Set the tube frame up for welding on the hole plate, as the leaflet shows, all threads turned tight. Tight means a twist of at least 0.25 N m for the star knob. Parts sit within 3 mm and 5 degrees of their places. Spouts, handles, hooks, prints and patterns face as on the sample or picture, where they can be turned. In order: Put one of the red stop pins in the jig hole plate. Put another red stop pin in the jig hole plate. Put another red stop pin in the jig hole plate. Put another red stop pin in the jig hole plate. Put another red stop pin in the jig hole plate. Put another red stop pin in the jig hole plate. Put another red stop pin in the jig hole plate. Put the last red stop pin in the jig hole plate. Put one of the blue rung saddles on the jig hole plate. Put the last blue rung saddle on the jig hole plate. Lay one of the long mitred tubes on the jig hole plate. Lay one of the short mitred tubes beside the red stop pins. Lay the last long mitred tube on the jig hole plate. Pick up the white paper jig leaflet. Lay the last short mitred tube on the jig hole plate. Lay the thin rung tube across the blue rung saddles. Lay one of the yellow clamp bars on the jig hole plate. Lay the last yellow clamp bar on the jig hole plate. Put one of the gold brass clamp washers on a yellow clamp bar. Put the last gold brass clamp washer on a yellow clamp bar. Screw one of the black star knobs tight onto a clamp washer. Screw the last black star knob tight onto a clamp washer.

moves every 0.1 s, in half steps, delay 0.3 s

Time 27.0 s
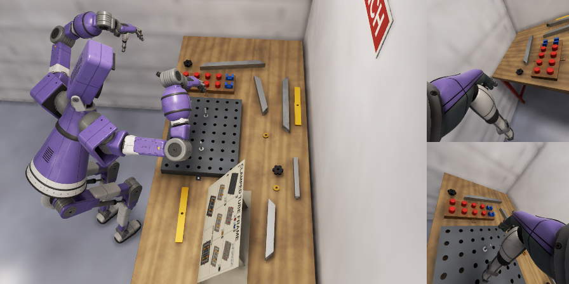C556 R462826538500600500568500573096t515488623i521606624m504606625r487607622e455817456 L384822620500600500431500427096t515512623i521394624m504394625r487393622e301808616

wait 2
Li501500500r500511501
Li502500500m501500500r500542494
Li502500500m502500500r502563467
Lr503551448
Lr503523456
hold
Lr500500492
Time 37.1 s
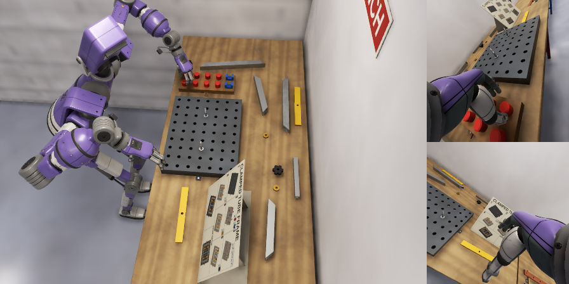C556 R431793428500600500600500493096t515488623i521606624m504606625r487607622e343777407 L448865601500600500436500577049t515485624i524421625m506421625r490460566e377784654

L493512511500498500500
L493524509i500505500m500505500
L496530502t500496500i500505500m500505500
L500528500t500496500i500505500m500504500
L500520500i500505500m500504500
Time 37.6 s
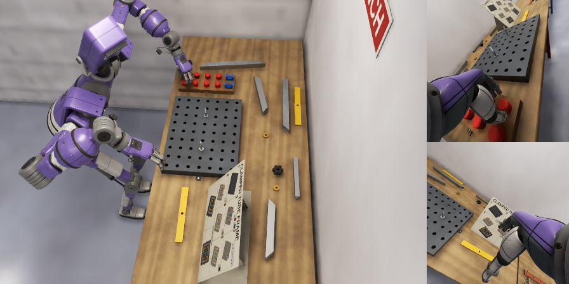C556 R431793428500600500600500493096t515488623i521606624m504606625r487607622e343777407 L447868602500600500435500576039t515480624i524426626m506426625r490460566e377784654

L500512500t500496500i500506500m500504500
Lt500496500i500505500m500504500
Lt500496500i500506500m500504500
Lt500496500i500500499m500504500
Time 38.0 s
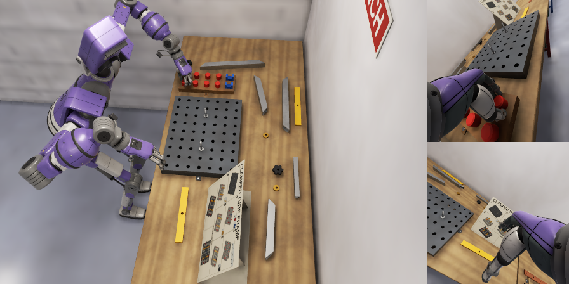C556 R431793428500600500600500493096t515488623i521606624m504606625r487607622e343777407 L447872602500600500435500576028t515475624i524433626m506432625r490460566e378786654

Lt500501500i500500499m500505500
Lt500496499i499505499m500501499
Lt501489497i499509498m500504498r500499498
Lt501485496i499510498m500505497r500500497
L498494500r500500497
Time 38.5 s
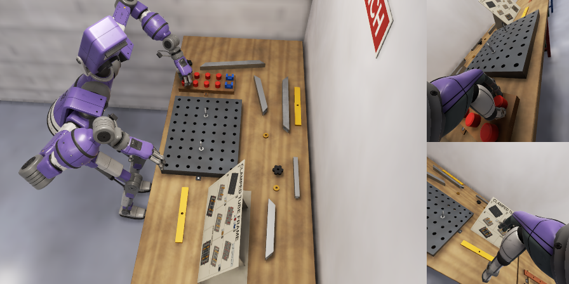C556 R431793428500600500600500493096t515488623i521606624m504606625r487607622e343777407 L447872602500600500435500576024t515473624i524434625m506435625r490460566e378786654

L500484500m500505498r500500497
L500470500t502486496i498510497m500506498r500500497
L500458498t502484495i498511497r500500497
L507452489t502482495m500508498r500500497
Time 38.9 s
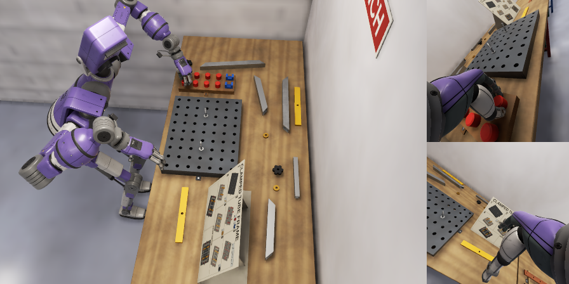C556 R431793428500600500600500493096t515488623i521606624m504606625r487607622e343777407 L447871602500600500435500576022t515472624i525435626m506435625r490460562e378785654

L516450477t502484496m500507498r500499497
L529458456t502482495i498512497m500507497
L540470439t502481494m500508496r500499498
L551476422m500507497r500499498
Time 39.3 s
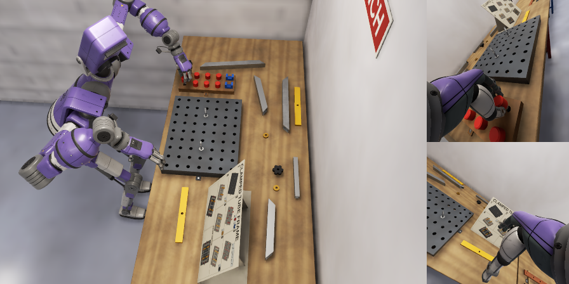C556 R431792428500600500600500493096t515488623i521606624m504606625r487607622e343777407 L448862600500600500435500576021t515472624i525435626m506436625r490459558e377783654

L556482414
L556490412r500499499e584598474
L552500420e582584464
L540512437500500498500
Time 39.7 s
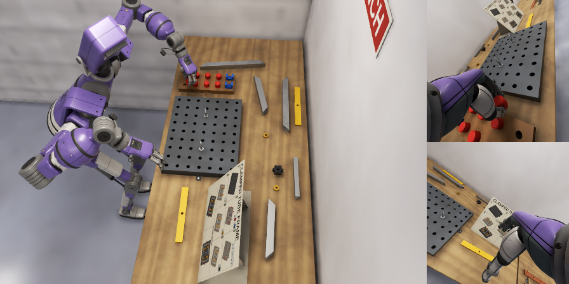C556 R431792428500600500600500493096t515488623i521606624m504606625r487607622e343777407 L457857586499600500435499576021t515472624i525436626m506436625r490458556e388799653

L529524452
L516524475
L505518490
L500510498
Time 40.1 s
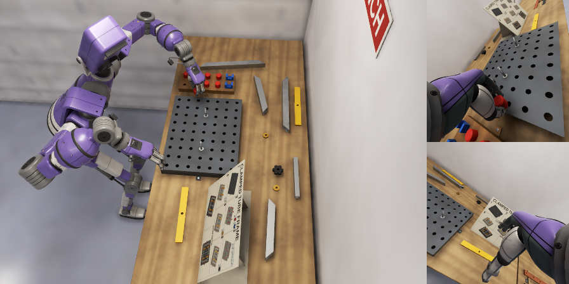C556 R431793428500600500600500493096t515488623i521606624m504606625r487607622e343777407 L467860571500600500435500576021t515472624i525436626m506436625r490457556e402813646

hold
hold
hold
L498500500t503481494i497512496
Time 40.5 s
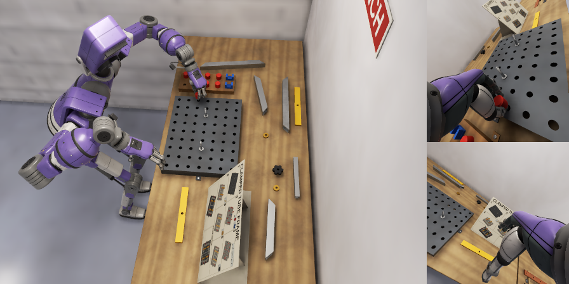C556 R431793428500600500600500493096t515488623i521606624m504606625r487607622e343777407 L467862571500600500435500576021t515472624i525436626m506436625r490457556e403815645

L498502500
L500506500
L500508500
L500510498
L500510500
L500512500
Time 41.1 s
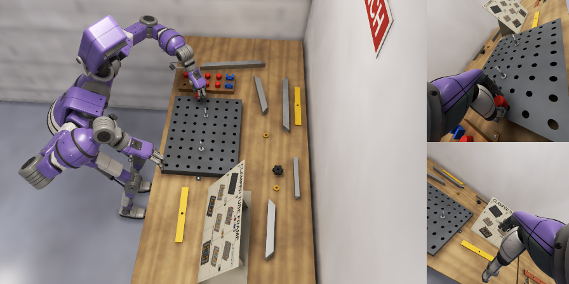C556 R431793428500600500600500493096t515488623i521606624m504606625r487607622e343777407 L467863571500600500435500576021t515472624i524436626m506436625r490457556e402816645

L500512500
L500512500
L500510500
L500510500
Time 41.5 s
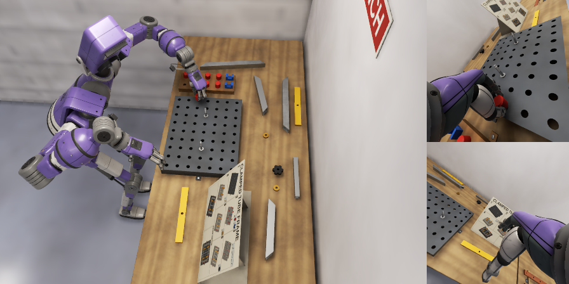C556 R431793428500600500600500493096t515488623i521606624m504606625r487607622e343777407 L467865571500600500435500576021t516472624i524436626m506436625r490457556e402817644

L500512500
L500512500
L500510500
hold
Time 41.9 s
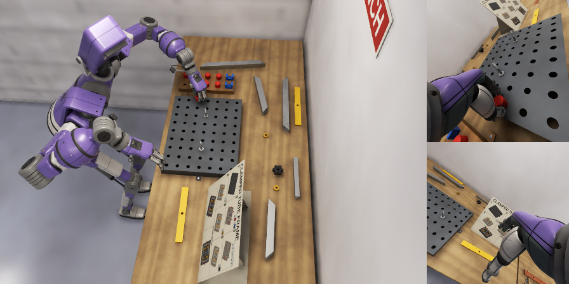C556 R431793428500600500600500493096t515488623i521606624m504606625r487607622e343777407 L467868571500600500435500576021t516472624i524436626m506436625r490457556e402818644

hold
L500502500t502483495i498510497m500505498
L500500500t501493498i499504499m500502499
L500496500t500501500i500499500m500499500
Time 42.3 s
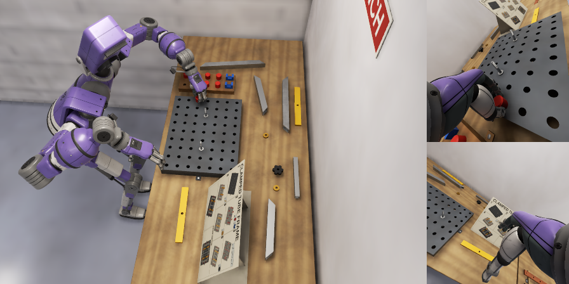C556 R431793428500600500600500493096t515488623i521606624m504606625r487607622e343777407 L467869571500600500435500576022t516473624i524436626m506436625r490457556e402818644

L498488500t500501500i500499500m500499500
L498472502t500501500i500498500m500498500
L498458504t500502500i500498500m500498500
L493450519t500504500i500495500m500496500
L484452535t500509500i500490499m500490500r500502505
L478460556t500509500i500489499m500489500r500501506
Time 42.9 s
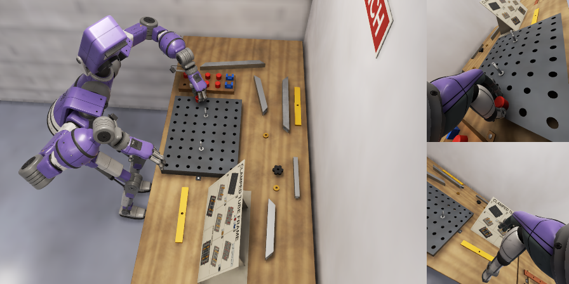C556 R431793428500600500600500493096t515488623i521606624m504606625r487607622e343777407 L467865571500600500435500576026t515474624i524433626m506434625r490457556e402816645

L471474570t500507500r500500507
L464492585r500501506
L463506593500500502500
L459514601
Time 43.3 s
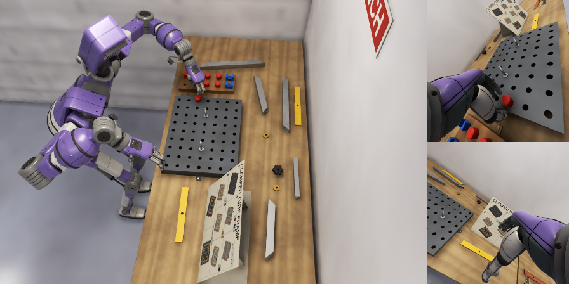C556 R431793428500600500600500493096t515488623i521606624m504606625r487607622e343777407 L464856579500600500435500576045t515483624i524423625m506423625r490459560e393805651

L459516599r500500501
L463518595e446434500
L466522587
L473526566
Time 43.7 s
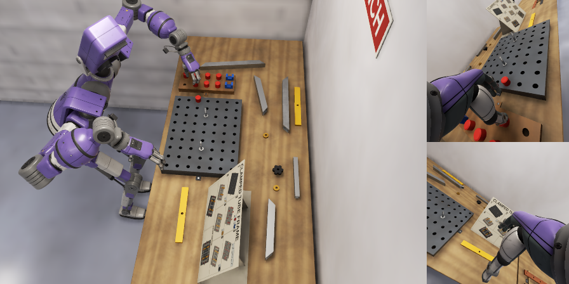C556 R431793428500600500600500493096t515488623i521606624m504606625r487607622e343777407 L454858601500600500435500576049t515485624i524421625m506421625r490460565e379786654

L480528550
L488526529
L493520515
L496512504
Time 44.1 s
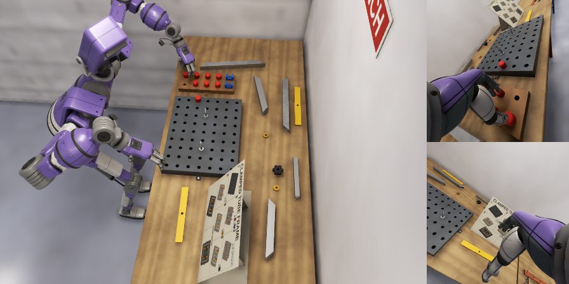C556 R431792428500600500600500493096t515488623i521606624m504606625r487607622e344778407 L449863615500600500435500576049t515485624i524421625m506421625r490460566e373780654

hold
hold
hold
L502508498t500495500i500505500m500504500
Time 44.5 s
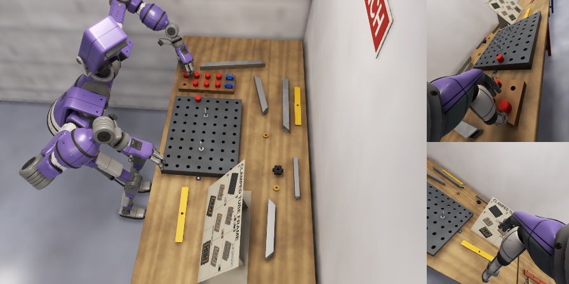C556 R431793428500600500600500493096t515488623i521606624m504606625r487607622e344778407 L448866617500600500435500576049t515485624i524421625m506421625r490460566e373781654

L502516498
L500526500t500495500i500505500m500504500
L500528502t500496500i500504500m500504500
L500526500t500496500i500504500m500504500
L500518500t500496500i500504500m500504500
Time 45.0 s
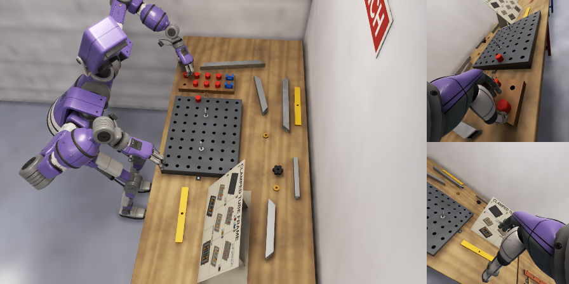C556 R431793428500600500600500493096t515488623i521606624m504606625r487607622e344778407 L448868617500600500435500576041t515481624i524425625m506425625r490460566e374782654

Lt500496500i500504500m500504500
Lt500496500i500504500m500504500
Lt499496500i500504500m500504500
Lt499496500i500504500m500504500
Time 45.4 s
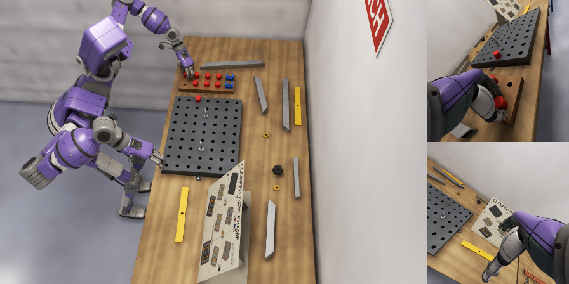C556 R431793428500600500600500493096t515488623i521606624m504606625r487607622e344778407 L448873617500600500435500576031t516476624i524430625m506430625r490460566e375784654

Lt500496500i500504500m500504500
Lt500499500i499500500m500499500
Lt501492498i499502499m500503499r500500499
Lt501484495i499506498m500506497r500500497
L500494500t502480493i499509497m500509496
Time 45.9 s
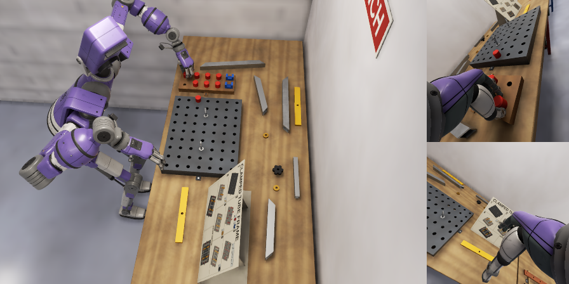C556 R431793428500600500600500493096t515488623i521606624m504606625r487607622e344778407 L448872617500600500435500576024t515473625i524435625m506434625r490460566e375784654

L500486500t501481494r500500497
L500470500i498510498m499510497r500500497
L502456498
L509444489r500500497
